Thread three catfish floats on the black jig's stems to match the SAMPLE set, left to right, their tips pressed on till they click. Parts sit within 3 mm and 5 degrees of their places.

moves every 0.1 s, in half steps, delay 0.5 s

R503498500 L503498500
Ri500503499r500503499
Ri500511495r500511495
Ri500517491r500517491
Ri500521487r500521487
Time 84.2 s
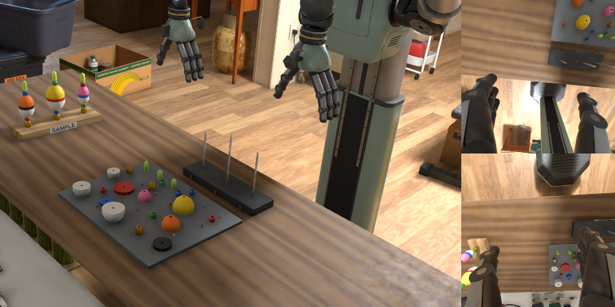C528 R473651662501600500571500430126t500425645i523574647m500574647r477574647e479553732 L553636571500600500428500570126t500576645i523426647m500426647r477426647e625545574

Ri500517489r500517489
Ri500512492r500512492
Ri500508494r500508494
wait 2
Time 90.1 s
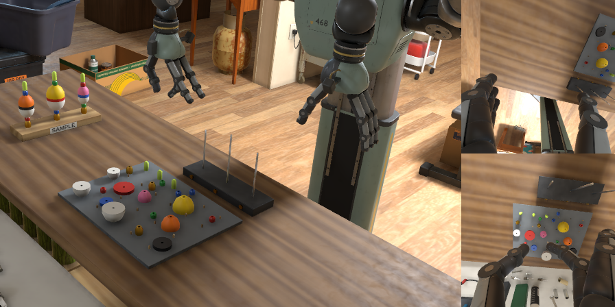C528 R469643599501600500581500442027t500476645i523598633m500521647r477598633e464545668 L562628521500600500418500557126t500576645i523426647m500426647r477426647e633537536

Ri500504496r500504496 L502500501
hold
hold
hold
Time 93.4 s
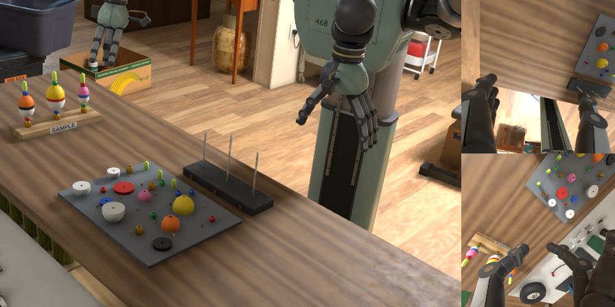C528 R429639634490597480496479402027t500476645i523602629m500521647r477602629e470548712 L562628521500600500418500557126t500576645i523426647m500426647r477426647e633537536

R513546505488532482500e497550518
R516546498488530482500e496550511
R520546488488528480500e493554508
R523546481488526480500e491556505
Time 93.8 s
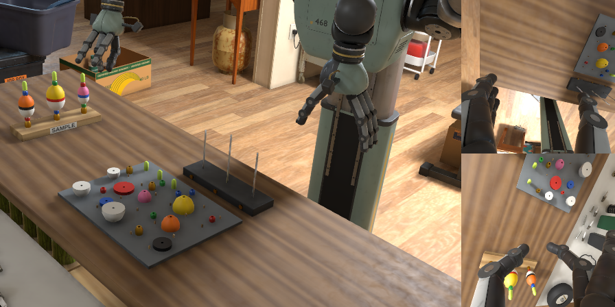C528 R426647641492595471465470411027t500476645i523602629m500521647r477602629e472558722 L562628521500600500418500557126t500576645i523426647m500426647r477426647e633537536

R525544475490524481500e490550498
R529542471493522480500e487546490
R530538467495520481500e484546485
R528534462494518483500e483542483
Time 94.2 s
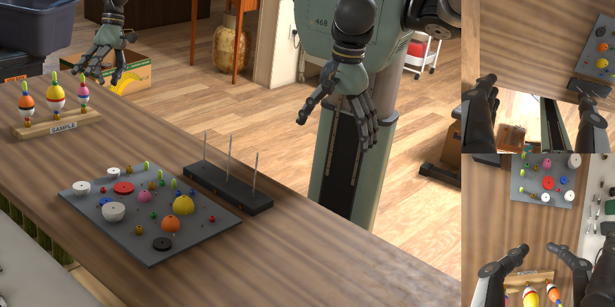C528 R428657642498593463440469426027t500476645i523602629m500521647r477602629e472568727 L562628521500600500418500557126t500576645i523426647m500426647r477426647e633537536

R528530462495516485500e485534479
R527526464497514486500e485526477
R528524462497512486500
R526520463499510487500
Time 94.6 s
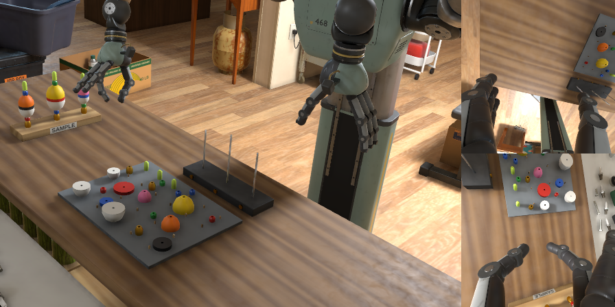C528 R433668637504590456423475441027t500476645i523602629m500521647r477602629e470578727 L562628521500600500418500557126t500576645i523426647m500426647r477426647e633537536

R524518466500510489500
R519514469499510491500
R518512471499508491500e487508473 Le494502500
R517508474501508492500e484502474
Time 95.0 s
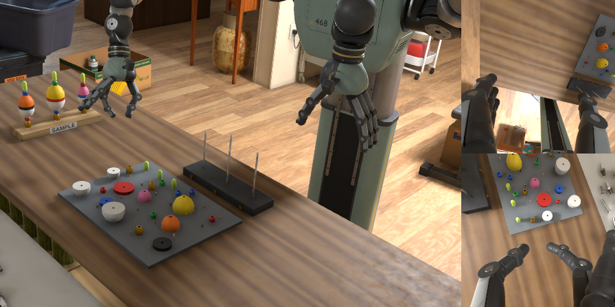C528 R438674629509588453415482450027t500476645i523602629m500521647r477602629e467585723 L562628521500600500418500557126t500576645i523426647m500426647r477426647e633537536

R516506472502508494500e485500473
R514508475502506494500e483500472
R512506481502504494500e488500476
R508502486501504496500e490500481
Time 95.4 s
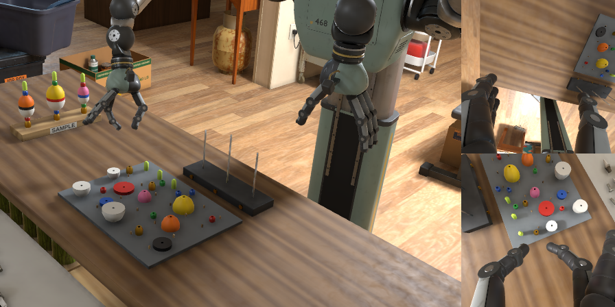C528 R442679621514586451410491458027t500476645i523602629m500521647r477602629e464590718 L562628521500600500418500557126t500576645i523426647m500426647r477426647e633537536

R506500490503504499500e493496484
R506500491503504499500
R506500491501504498500
R504500495
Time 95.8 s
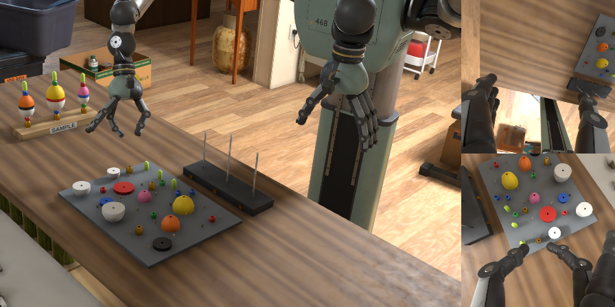C528 R446682615516586452407497463027t500476645i523602629m500521647r477602629e462590713 L562628521500600500418500557126t500576645i523426647m500426647r477426647e633537536

R503498497
hold
hold
R502506501m500499500
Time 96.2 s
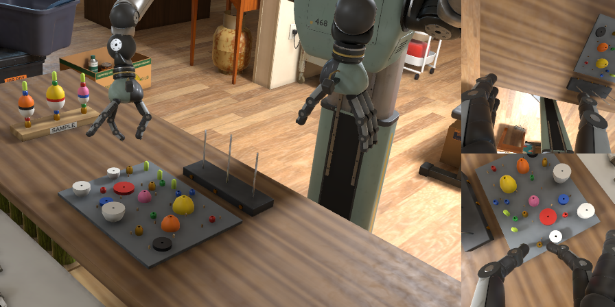C528 R446682612516586453406499466027t500476645i523602629m500521647r477602629e460589710 L562628521500600500418500557126t500576645i523426647m500426647r477426647e633537536

R501516503t500502500m500497499
R499528502500498500500t500507498i500497503m500489496r500497503
R500538500500496500500t500501500i500500499m500498500r500500499
R503542499500496500500m500502501
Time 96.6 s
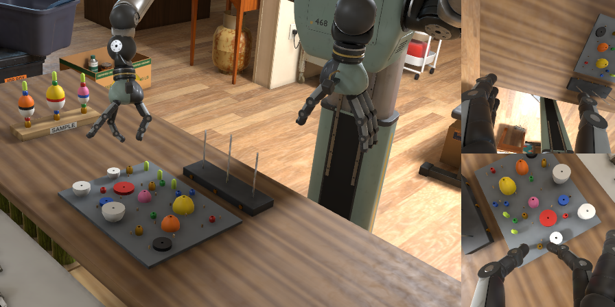C528 R447683611517586452406500467027t500476645i523602629m500521647r477602629e460589710 L562628521500600500418500557126t500576645i523426647m500426647r477426647e633537536

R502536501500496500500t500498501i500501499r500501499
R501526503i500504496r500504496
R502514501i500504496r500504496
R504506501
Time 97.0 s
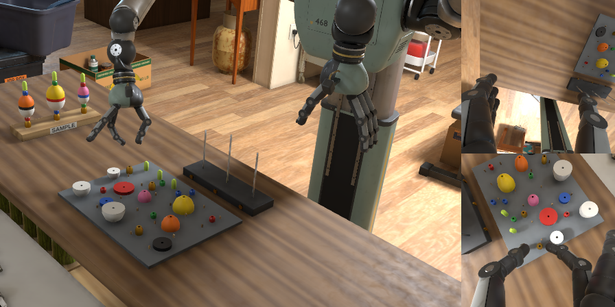C528 R446685611517586453406500467025t500477645i523602629m500520646r477602629e460590708 L562628521500600500418500557126t500576645i523426647m500426647r477426647e633537536

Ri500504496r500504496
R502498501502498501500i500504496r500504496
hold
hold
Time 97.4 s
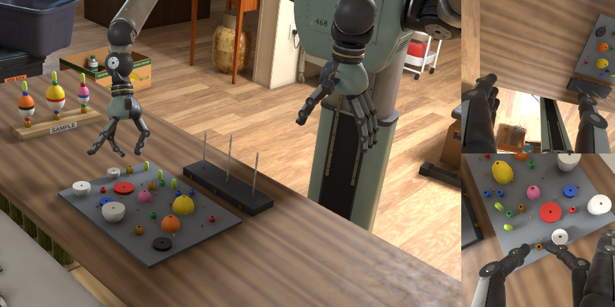C528 R446695611519586453407500463024t500478645i523600632m500519646r477600632e458593705 L562628521500600500418500557126t500576645i523426647m500426647r477426647e633537536

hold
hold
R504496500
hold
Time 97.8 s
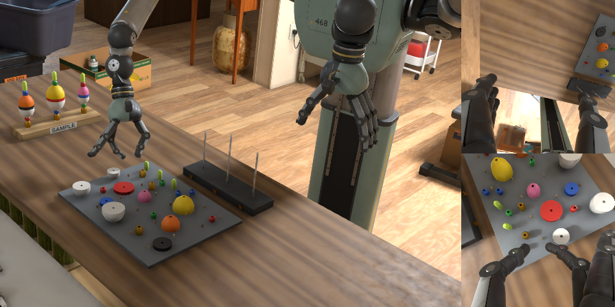C528 R446696611519587454407500463024t500478645i523600632m500520646r477600632e458593704 L562628521500600500418500557126t500576645i523426647m500426647r477426647e633537536

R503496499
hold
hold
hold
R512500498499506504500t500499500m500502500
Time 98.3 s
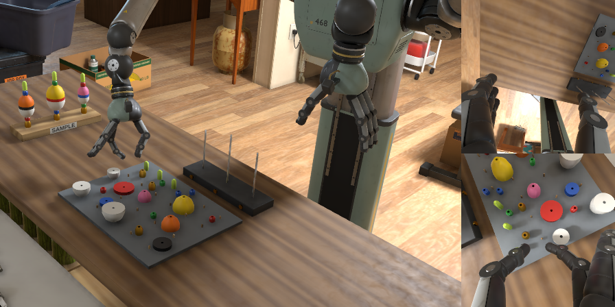C528 R446696611519587454407500463024t500478645i523600632m500520646r477600632e458593704 L562628521500600500418500557126t500576645i523426647m500426647r477426647e633537536

R522504494498510506500
R526504493498512506500m500502500
R524504492499512504500t500499500e500498500
R524504494499512504500e499498497
R524502492498512506500
R524504492498512506500
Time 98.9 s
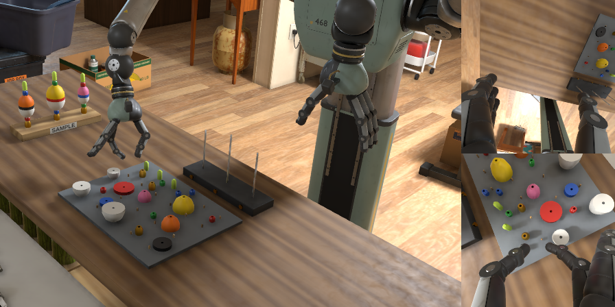C528 R446696611518587454407500463024t500478645i523600632m500520646r477600632e458593704 L562628521500600500418500557126t500576645i523426647m500426647r477426647e633537536

R524506492498510506500
R517518496499506504500
R506528500
R502530501
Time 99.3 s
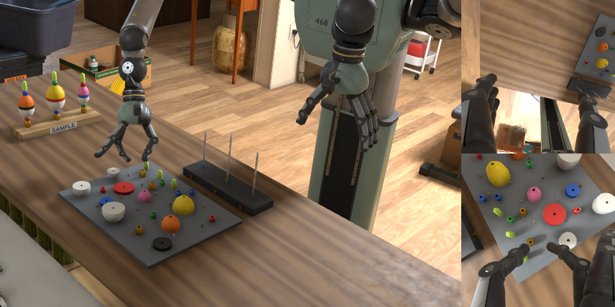C528 R451697609510587451404496473027t500477645i523600632m500522647r477600632e459593706 L562628521500600500418500557126t500576645i523426647m500426647r477426647e633537536

R502524501
R502514501
R503508503
R504502501
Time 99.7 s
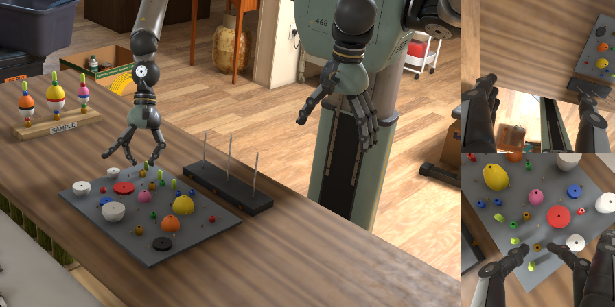C528 R455700607504586450402492479028t500476645i523600632m500522647r477600632e459594705 L562628521500600500418500557126t500576645i523426647m500426647r477426647e633537536

hold
hold
Rt500504500i500503498m500497500r500503498
Rt500505500m500495500
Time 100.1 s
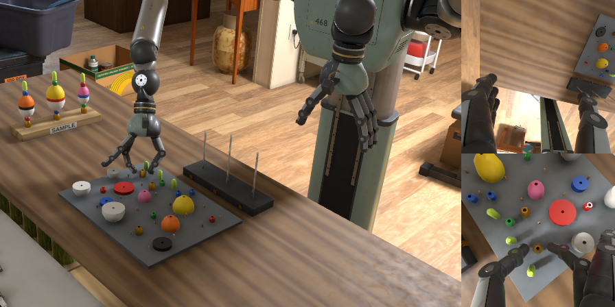C528 R455705607504586450402492479028t500476645i523600632m500522647r477600632e458596703 L562628521500600500418500557126t500576645i523426647m500426647r477426647e633537536

Rt500505500
Rt500505500m500495500
Rt500505500m500495500
Rt500505500m500495500
Rt500502499m500498499
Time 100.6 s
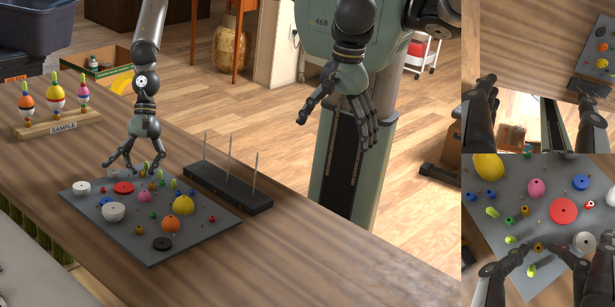C528 R455706607504586450402492479027t500477645i523600631m500522647r477600631e458596703 L562628521500600500418500557126t500576645i523426647m500426647r477426647e633537536

Rt500504498i500496503m500493497r500496503
Ri500494505r500494505
Rt500505498i500494505m500492497r500494505
Ri500494505r500494505
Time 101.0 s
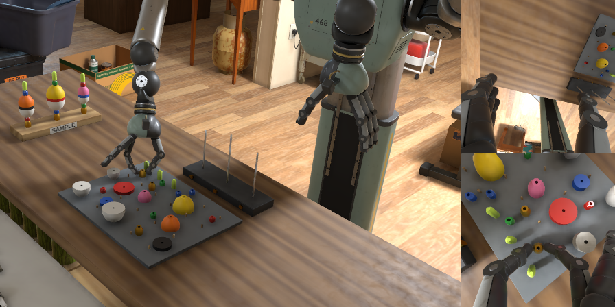C528 R455706607504586450402492479016t500482645i523602629m500516647r477602629e458596703 L562628521500600500418500557126t500576645i523426647m500426647r477426647e633537536

Ri500494505r500494505
Ri500493505r500493505
Ri500496503r500496503
R502494501
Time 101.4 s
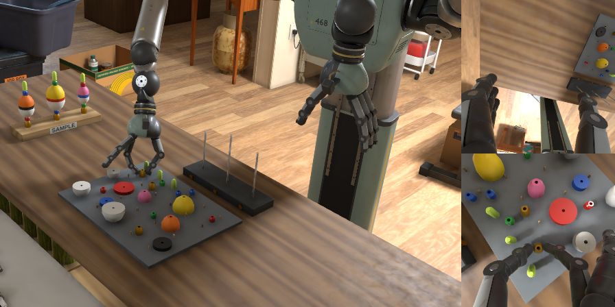C528 R455706607504586450402492479014t500483645i523598632m500515646r477598632e458596703 L562628521500600500418500557126t500576645i523426647m500426647r477426647e633537536

R502486501
R503474499
R503464499
R504454500
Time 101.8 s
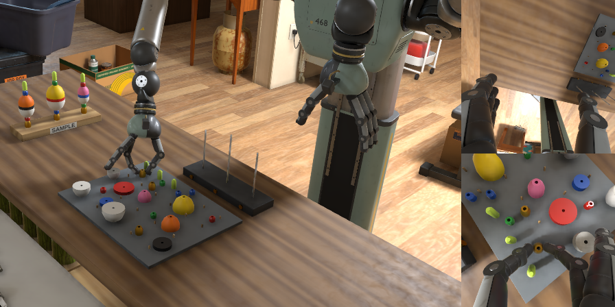C528 R455706607504586450402492479014t500483645i523591638m500515646r477591638e458596703 L562628521500600500418500557126t500576645i523426647m500426647r477426647e633537536

R507444498500494500500
R508438497500486500500
R513436494500478500500
R520438493500470500500
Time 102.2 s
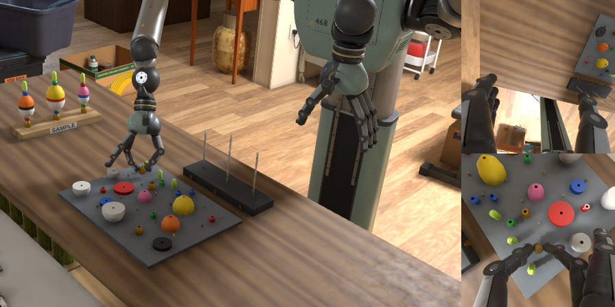C528 R455702607503586450402492480014t500483645i523591639m500515646r477591639e459595704 L562628521500600500418500557126t500576645i523426647m500426647r477426647e633537536

R523442490502464501500
R529444488502462501500
R536448486501462498500
R543452483501462498500e487486469
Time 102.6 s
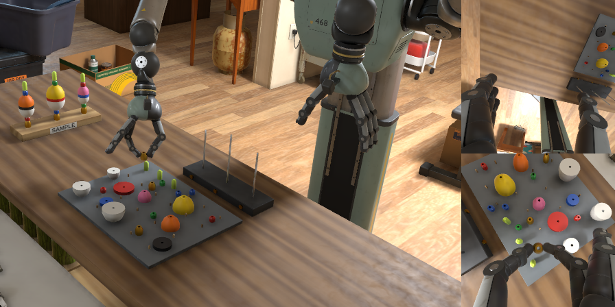C528 R456691607507586450404492473014t500483645i523591639m500515646r477591639e460592708 L562628521500600500418500557126t500576645i523426647m500426647r477426647e633537536

R549456481500460500500e485484462
R549462481500462500500
R550468481500462500500
R554468478500462500500
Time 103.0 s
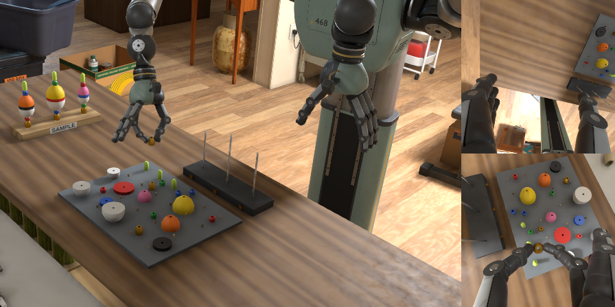C528 R462678605519586454414492449014t500483645i523591639m500515646r477591639e460590708 L562628521500600500418500557126t500576645i523426647m500426647r477426647e633537536

R556472479500462500500
R556476477500462500500
R558480478502462501500
R560484479502464501500e490482432
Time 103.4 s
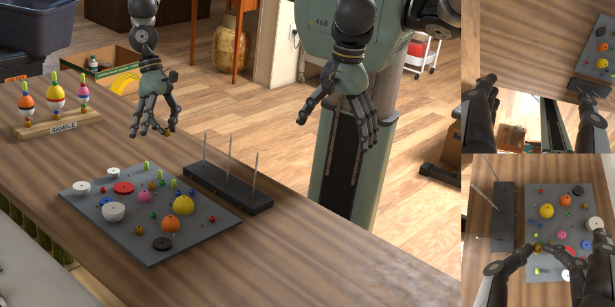C528 R472669601532586461433492427014t500483645i523591639m500515646r477591639e457587702 L562628521500600500418500557126t500576645i523426647m500426647r477426647e633537536

R563488477500462500500
R563492478501462498500
R563496477501464498500
R563498476500466500500
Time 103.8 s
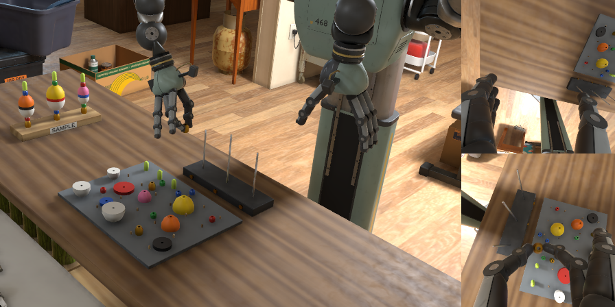C528 R484664596542586472456492410014t500483645i523591639m500515646r477591639e455585691 L562628521500600500418500557126t500576645i523426647m500426647r477426647e633537536

R563498478500474500500
R563498477498482499500
R559498480498490499500
R556498483e507500460
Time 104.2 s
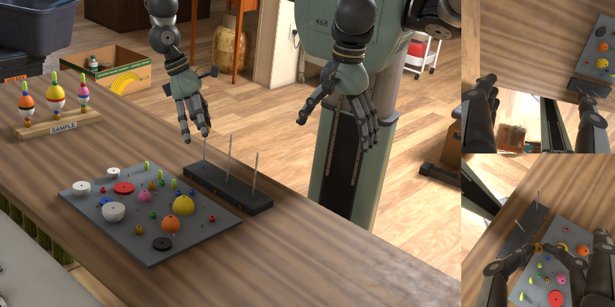C528 R497662591548586485483493402014t500483645i523591639m500515646r477591639e453582677 L562628521500600500418500557126t500576645i523426647m500426647r477426647e633537536

R551496486e507498466
R544496487e508498469
R530498490e507504477
R519500495e501504486
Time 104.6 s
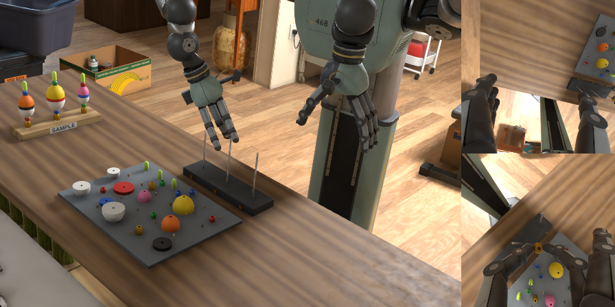C528 R510662586550586494501492400014t500483645i523591639m500515646r477591639e454582662 L562628521500600500418500557126t500576645i523426647m500426647r477426647e633537536

R512500498
hold
hold
hold
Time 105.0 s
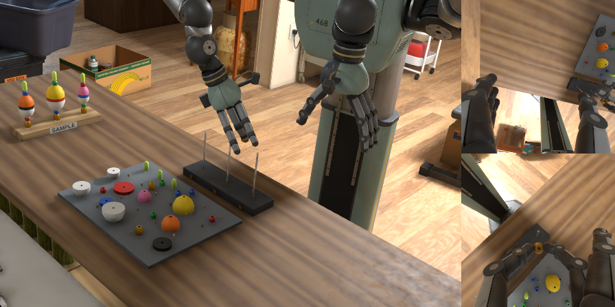C528 R520662583550586494502492400014t500483645i523591639m500515646r477591639e456581655 L562628521500600500418500557126t500576645i523426647m500426647r477426647e633537536

hold
hold
R501498503
R500498504
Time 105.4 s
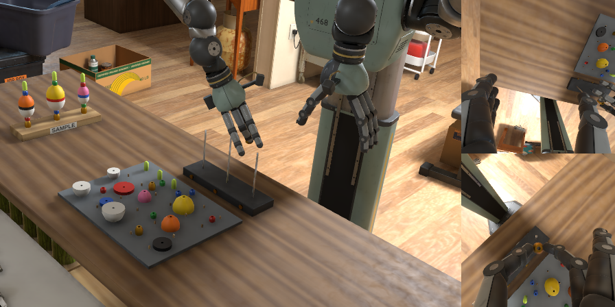C528 R522662582550586494501492400014t500483645i523591639m500515646r477591639e457582653 L562628521500600500418500557126t500576645i523426647m500426647r477426647e633537536

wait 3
R514504501497500501500
R527512502494500500500
R533520504494500500500
R527526502494500500500
R516524502496500500500
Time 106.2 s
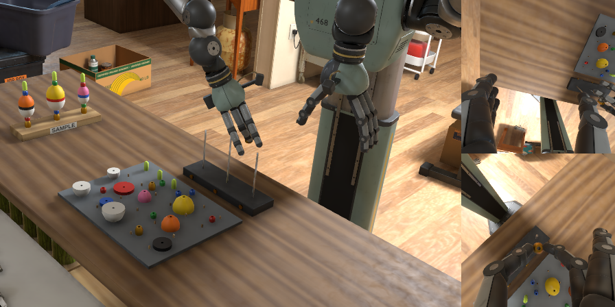C528 R522662582550586494501492400014t500483645i523591639m500515646r477591639e456582654 L562628521500600500418500557126t500576645i523426647m500426647r477426647e633537536

R506516502
R501514503
R501514503
R501518503
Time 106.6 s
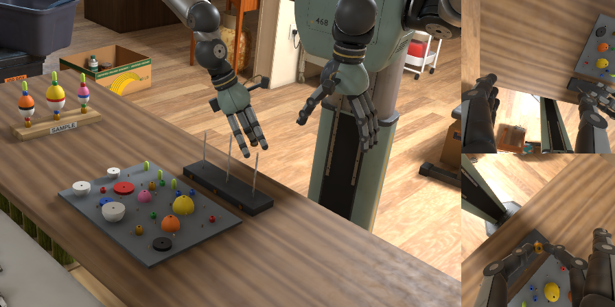C528 R526665582550586491501489401014t500483645i523591639m500515646r477591639e456584653 L562628521500600500418500557126t500576645i523426647m500426647r477426647e633537536

R501526503
R501538503
R501550503
R501560503e506526485
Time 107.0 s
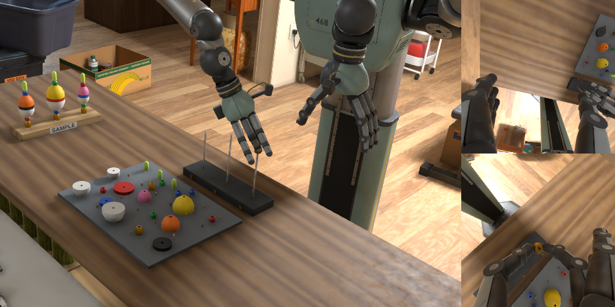C528 R528670582550586490502487401014t500483645i523591639m500515646r477591639e457587653 L562628521500600500418500557126t500576645i523426647m500426647r477426647e633537536

R503568503
R501570503
R501570503
R501560503
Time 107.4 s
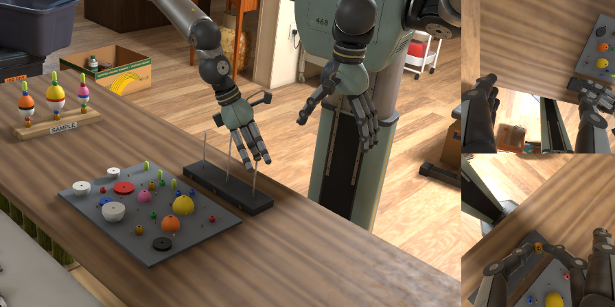C528 R528676582550586490502487401014t500483645i523591639m500515646r477591639e457591652 L562628521500600500418500557126t500576645i523426647m500426647r477426647e633537536

R501548503
R503530503
R501518503
R501508503
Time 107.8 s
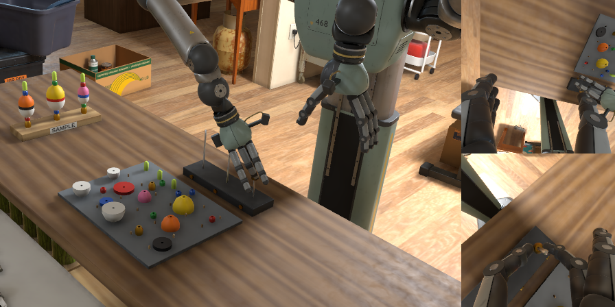C528 R528688582550586490502487401014t500484645i523591639m500515646r477591639e458598649 L562628521500600500418500557126t500576645i523426647m500426647r477426647e633537536

hold
hold
Rt500502500m500496499
Rt500499500m500499500
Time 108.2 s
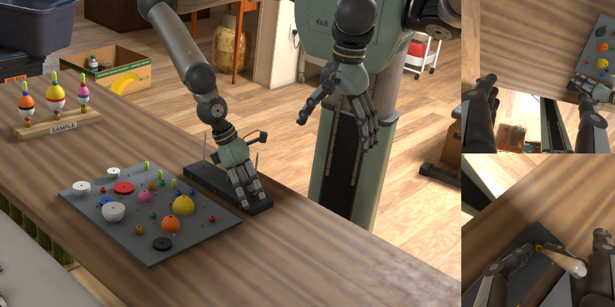C528 R528701582550586490502487401014t500484645i523591639m500515646r477591639e460604648 L562628521500600500418500557126t500576645i523426647m500426647r477426647e633537536

Rm500501500
Rt500499500
Rt500499500m500501500
Rt500498500m500501500
Rt500496500m500503500
hold
Rt500496500
hold
R502492501t500497500
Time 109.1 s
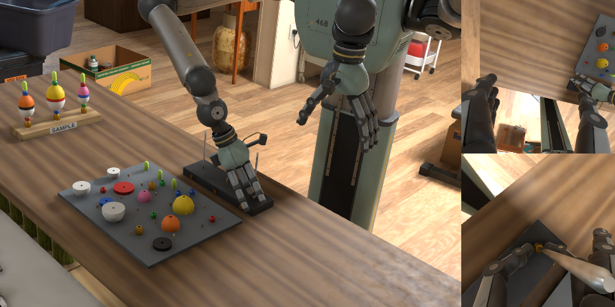C528 R528702583550586490502487401017t500483645i523591639m500518647r477591639e460605648 L562628521500600500418500557126t500576645i523426647m500426647r477426647e633537536

R502480501e498482495
R502462501i500504497r500504497e494476504
R501444503i500508494r500508494e492474510
R499426502i500509493r500509493e491462507
R500408500i500508494r500508494e490452509
R497400497t500499501i500505495m500501500r500505495e492448510
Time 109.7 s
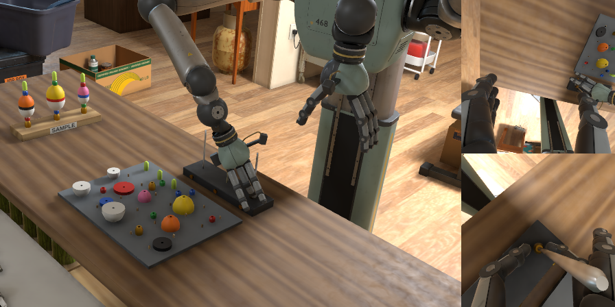C528 R528702583550586490502487401024t500479644i523591639m500521647r477591639e460605648 L562628521500600500418500557126t500576645i523426647m500426647r477426647e633537536

R490398494e493446508
R469414481i500503497r500503497e496454505
R441444464502504501500m500501500e499466497
R420474451503510499500i500504496r500504496e501478492
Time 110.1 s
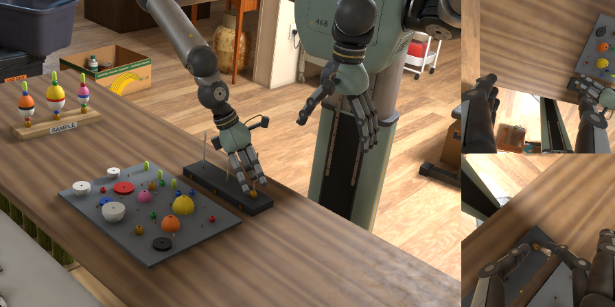C528 R528688583550586489501487401025t500477644i523598633m500521647r477598633e458598650 L562628521500600500418500557126t500576645i523426647m500426647r477426647e633537536

R414494446503518497500i500504496r500504496
R412504446505526498500
R411510448504532500500
R415516449504534500500i500504496r500504496
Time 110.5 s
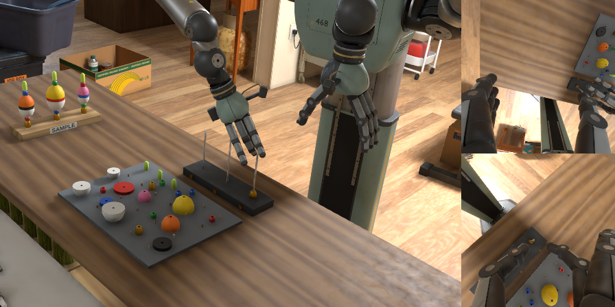C528 R523668579550586489501487401027t500476645i523599632m500521647r477599632e457587653 L562628521500600500418500557126t500576645i523426647m500426647r477426647e633537536

R415524449504536500500
R415530449504536500500e508514469
R417536450505536498500e514518465
R420544451507536498500e520526456
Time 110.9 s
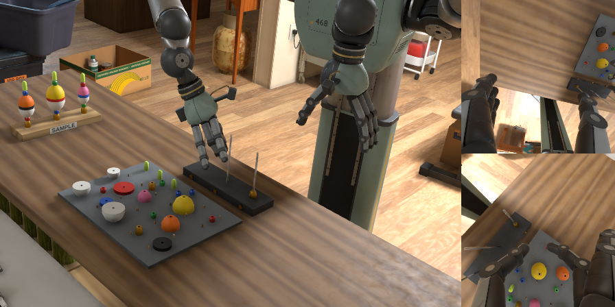C528 R506667569550585485488490401028t500476645i523599632m500522647r477599632e457584651 L562628521500600500418500557126t500576645i523426647m500426647r477426647e633537536

R426550453506536500500e523532453
R431556458504534500500e525536452
R437558462502528501500
R450556469502522501500
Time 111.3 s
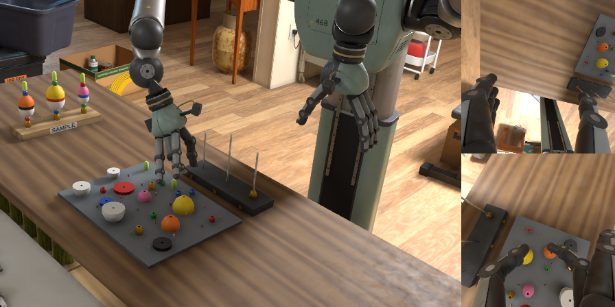C528 R487672557546586476463494407028t500476645i523599632m500522647r477599632e458587647 L562628521500600500418500557126t500576645i523426647m500426647r477426647e633537536

R466548478502512501500
R481540488501506503500
R491528494
R497516501
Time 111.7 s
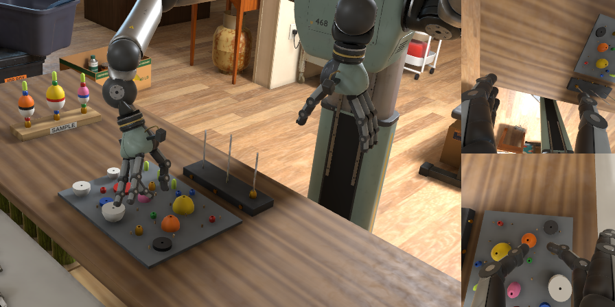C528 R468684545540586468438500422028t500476645i523599632m500522647r477599632e463594638 L562628521500600500418500557126t500576645i523426647m500426647r477426647e633537536

R501504503
hold
hold
hold
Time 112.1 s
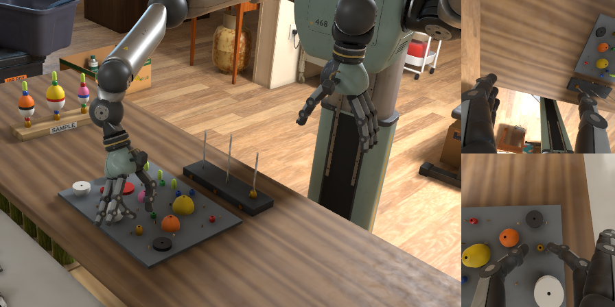C528 R461694541537587466431501427028t500476645i523599632m500522647r477599632e469601628 L562628521500600500418500557126t500576645i523426647m500426647r477426647e633537536

hold
hold
R505498504
hold
hold
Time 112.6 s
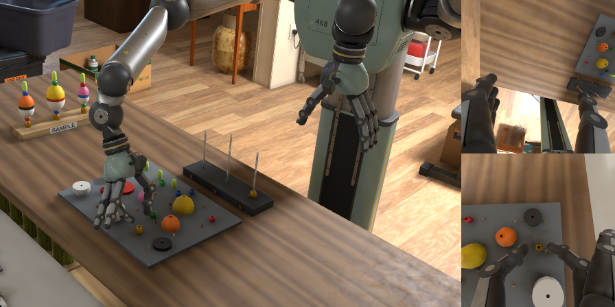C528 R461696541536587466431500427028t500476645i523599632m500522647r477599632e470602628 L562628521500600500418500557126t500576645i523426647m500426647r477426647e633537536

hold
R501508503
R499520502
R501526503
R501526503
